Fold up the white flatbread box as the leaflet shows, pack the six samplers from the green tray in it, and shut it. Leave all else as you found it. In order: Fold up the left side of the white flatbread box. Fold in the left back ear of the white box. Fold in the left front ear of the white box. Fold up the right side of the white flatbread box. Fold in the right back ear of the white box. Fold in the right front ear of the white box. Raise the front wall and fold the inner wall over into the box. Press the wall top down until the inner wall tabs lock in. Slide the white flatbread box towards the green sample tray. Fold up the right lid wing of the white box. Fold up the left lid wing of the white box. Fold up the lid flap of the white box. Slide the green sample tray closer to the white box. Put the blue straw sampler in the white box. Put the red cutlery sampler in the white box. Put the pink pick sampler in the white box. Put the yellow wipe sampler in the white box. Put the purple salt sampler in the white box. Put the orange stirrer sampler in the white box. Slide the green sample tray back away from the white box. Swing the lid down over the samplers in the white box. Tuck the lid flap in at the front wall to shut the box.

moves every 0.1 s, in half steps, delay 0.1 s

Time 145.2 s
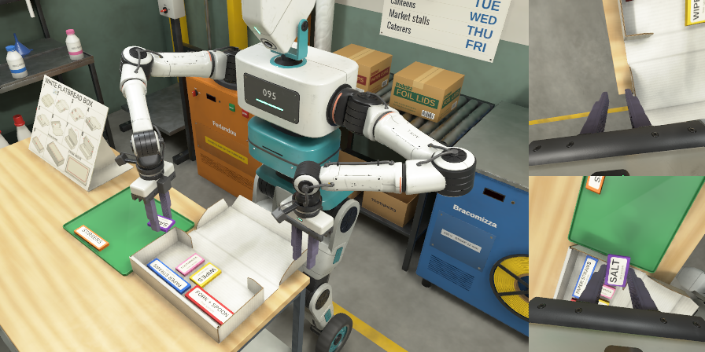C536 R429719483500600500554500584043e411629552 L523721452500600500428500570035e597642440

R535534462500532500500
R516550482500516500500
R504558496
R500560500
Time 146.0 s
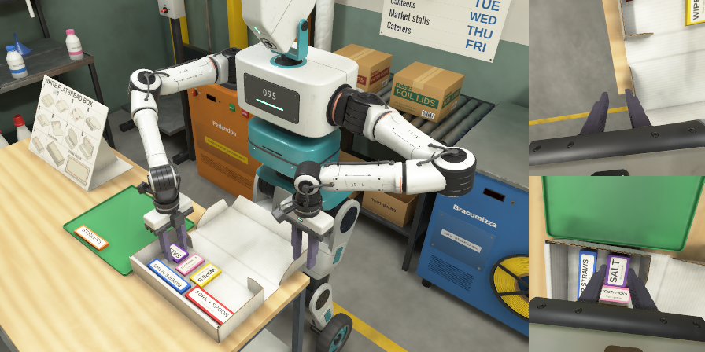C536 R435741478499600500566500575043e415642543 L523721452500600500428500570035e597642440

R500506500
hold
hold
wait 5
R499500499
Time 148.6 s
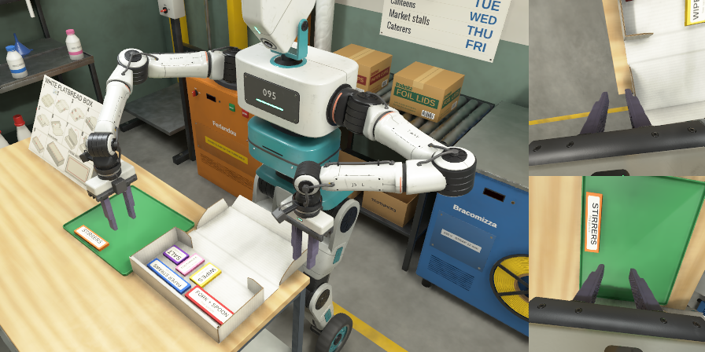C536 R389726499501600500564499577052e401637570 L523721452500600500428500570035e597642440

R396518550
R396520550499498501500
R395518548
R403516546501498501500
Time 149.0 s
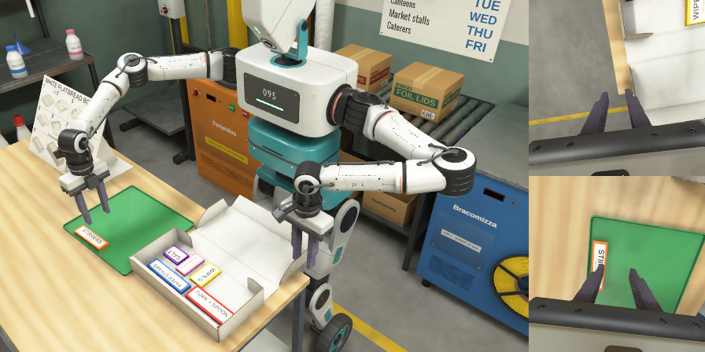C536 R366730510501600500563499578052e400643574 L523721452500600500428500570035e597642440

R441510527501498501500
R480504508
hold
hold
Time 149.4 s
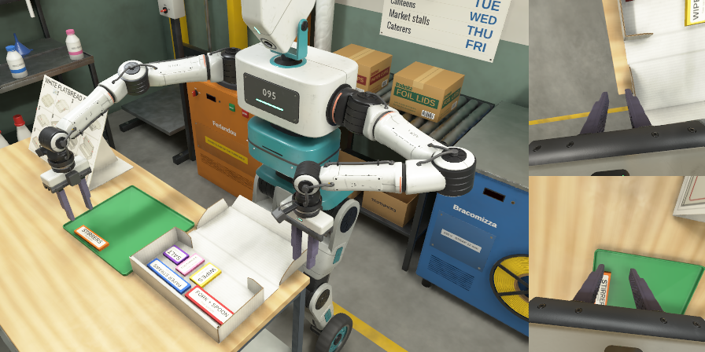C536 R356732516501600500562499578052e400646572 L523721452500600500428500570035e597642440

hold
R501518499
R501536499499500501500
R500544497
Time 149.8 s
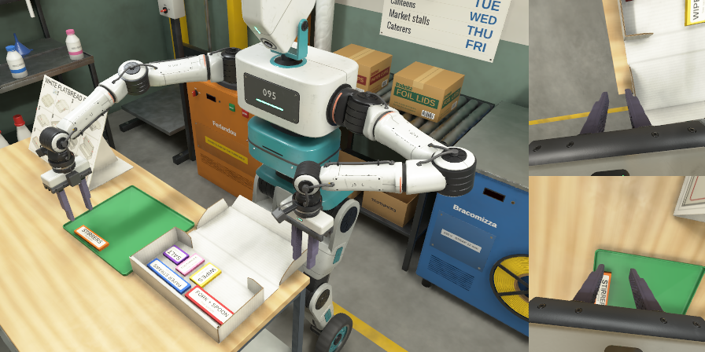C536 R356735515501600500562499578052e400647572 L523721452500600500428500570035e597642440

R500540497
R510524496
R520508495
R524498500
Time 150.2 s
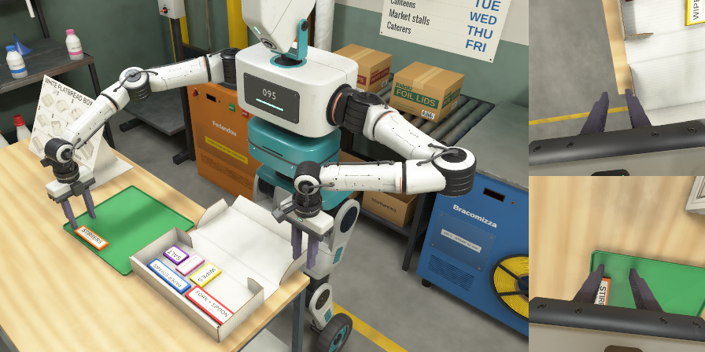C536 R357742515500600500562500578052e401650571 L523721452500600500428500570035e597642440

R525498507
R525500507
R524500502e497486514
R521500499e498486507
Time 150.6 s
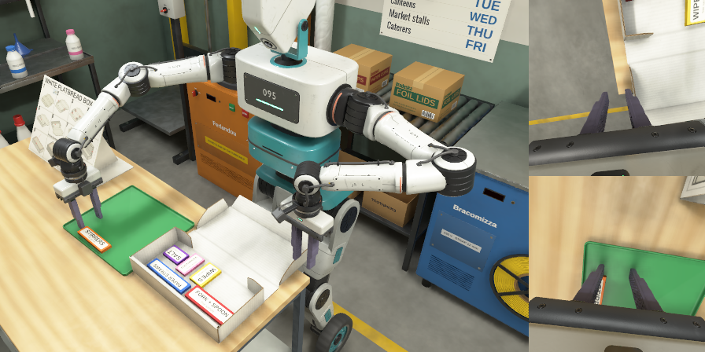C536 R363741515500600500563500578052e399647576 L523721452500600500428500570035e597642440

R521500499
R520500498
R518498499
R510478496497502497500
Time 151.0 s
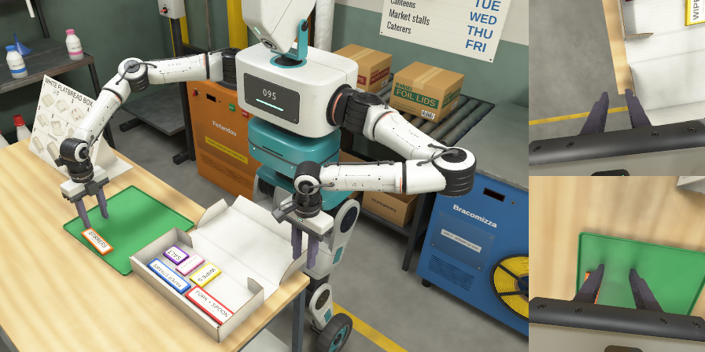C536 R367741515500600500563500578052e399645577 L523721452500600500428500570035e597642440

R503458489493508493497
R510456466482518484500
R519468441473528473500
R524474429469534469500
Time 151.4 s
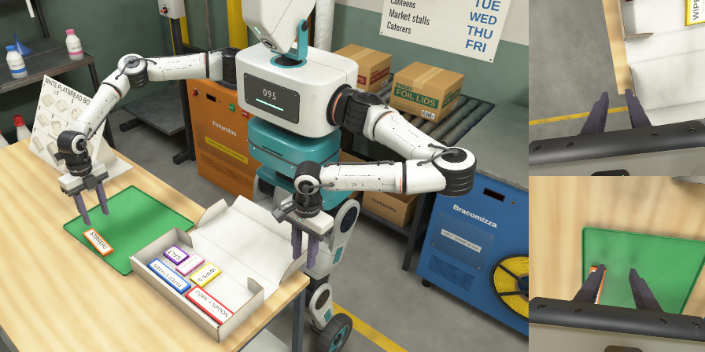C536 R369734510508599490570502571049e399645579 L523721452500600500428500570035e597642440

R523476430467532470500
R512484457478520482500
R503494486
R500500497499502499500
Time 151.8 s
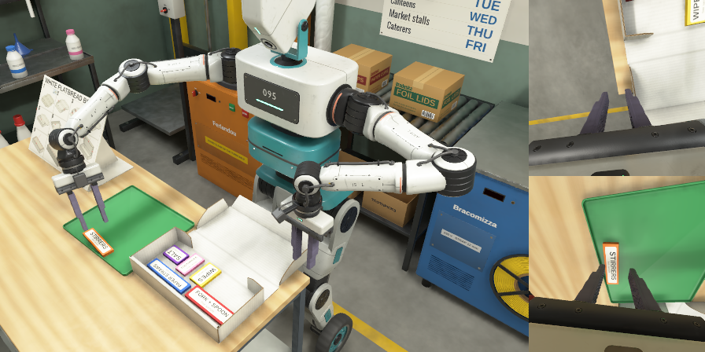C536 R373729498521593469582500557049e399648580 L523721452500600500428500570035e597642440

R500500500
R499502501501498501500
R488512508505490506500
R478522515510482507500
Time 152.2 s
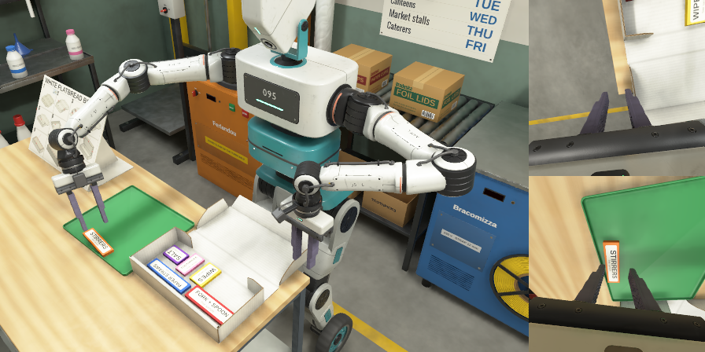C536 R373730498521593470582501558049e399648578 L523721452500600500428500570035e597642440

R472526517512480508500
R474526516514480509500
R484524509
R494518503503496503500
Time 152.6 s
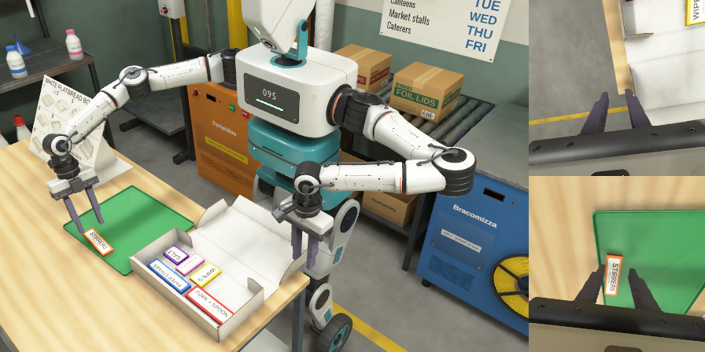C536 R367735502519596481573499569049e401651570 L523721452500600500428500570035e597642440

R499516501
R500516500
R500518500
R499516499
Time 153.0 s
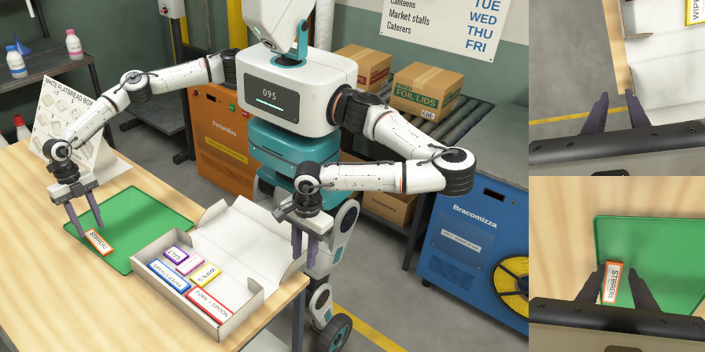C536 R367739502518597482572499569049e401653569 L523721452500600500428500570035e597642440

hold
R500502500
hold
R500500500500500500476
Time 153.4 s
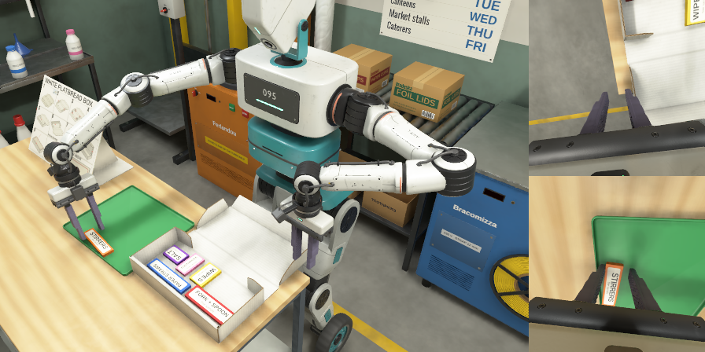C536 R367741502518597482572500569049e402654569 L523721452500600500428500570035e597642440

hold
hold
hold
hold
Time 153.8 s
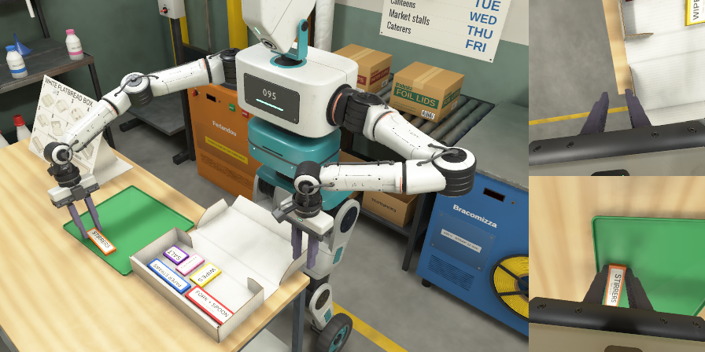C536 R367741502518597482572500569033e402654569 L523721452500600500428500570035e597642440

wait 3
R500458500
R500416500
R507402499
R522416491
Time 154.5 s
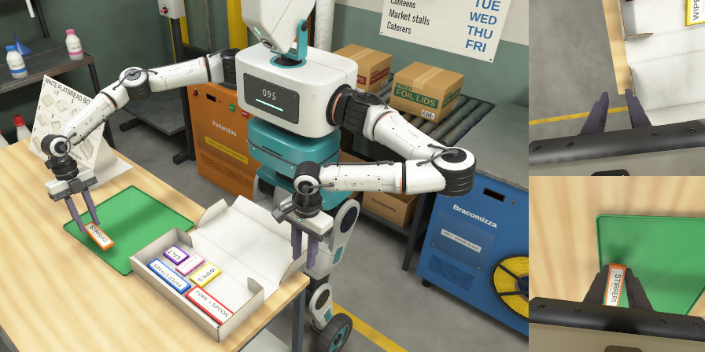C536 R367729502518597481572500569033e400646573 L523721452500600500428500570035e597642440

R548444475
R574470462500498500500
R594486451e503474497
R604494445499498499500e506476483
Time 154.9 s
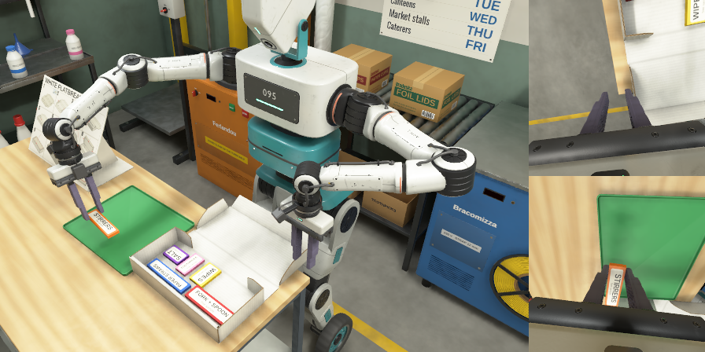C536 R379718495517597482572500570033e400639574 L523721452500600500428500570035e597642440

R608500443
R608500443499496499500
R608498443
R608498443500498500500
